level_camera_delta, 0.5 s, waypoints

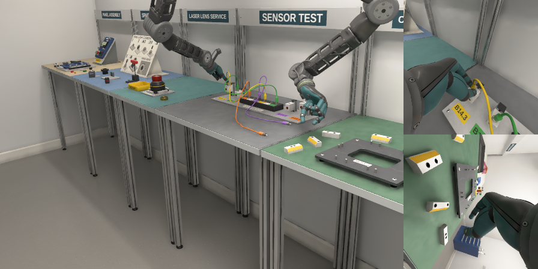R 352 442 1319, -50 59 -63, 78 0 -62, 15, tips 15 26 124, 15 68 125, 7 43 74, -10 40 66. L 105 440 2061, 61 79 4, 10 -3 -99, 0, tips 16 -36 123, 16 -56 126, 6 -45 62, -10 -43 56. Base. Camera 539, -2 34 94, 100 6 0

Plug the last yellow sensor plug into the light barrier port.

R500500499500500500500t500500500i500500500m500500500r500500500 L497517491499500501500t503469485i507535480m500500500r500500500 B500500500
